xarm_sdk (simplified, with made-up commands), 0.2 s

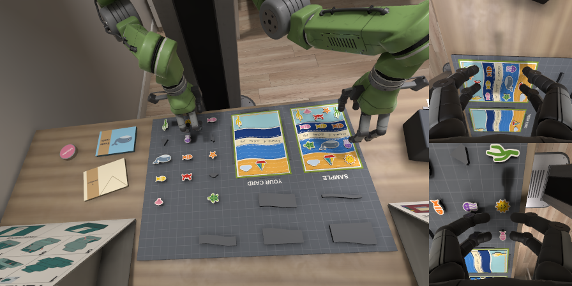R 333 -18 837, 1 9 -100, -100 0 -1, 30, tips 18 -23 131, 18 23 130, -18 23 131, -18 -23 130. L 422 402 881, 0 0 -100, 100 0 0, 76, tips 18 46 147, 18 -46 147, -18 -46 147, -18 46 147. Base. Camera 730 114 1415, -47 -11 -88, 3 99 -15
right.set_servo_cartesian([332.5, -18.4, 837.5, -179.7, 5.3, -89.9])
right.set_gripper_position(205)
right.move_thumb(18.5, -23.2, 130.9)
right.move_index(18.4, 23.3, 130.2)
right.move_middle(-18.4, 23.0, 130.6)
right.move_ring(-18.4, -23.2, 130.5)
left.set_servo_cartesian([422.0, 401.8, 880.5, -179.9, 0.0, 90.1])
left.set_gripper_position(511)
left.move_thumb(18.4, 46.0, 146.8)
left.move_index(18.4, -45.8, 146.6)
left.move_middle(-18.4, -45.9, 146.5)
left.move_ring(-18.4, 45.6, 146.7)
base.move(0.0, 0.0, 0.0)

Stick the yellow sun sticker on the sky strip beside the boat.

right.set_servo_cartesian([327.6, -25.6, 837.2, -180.0, 4.9, -89.9])
right.set_gripper_position(207)
right.move_thumb(18.5, -22.9, 130.2)
right.move_index(18.4, 23.5, 130.2)
right.move_middle(-18.4, 23.0, 130.0)
right.move_ring(-18.4, -22.5, 130.4)
left.set_servo_cartesian([422.2, 401.9, 880.4, -179.9, 0.0, 90.1])
left.set_gripper_position(515)
left.move_thumb(18.4, 45.5, 146.7)
left.move_index(18.4, -46.5, 146.5)
left.move_middle(-18.4, -46.5, 146.5)
left.move_ring(-18.4, 45.9, 146.7)
base.move(0.1, 0.0, 0.0)
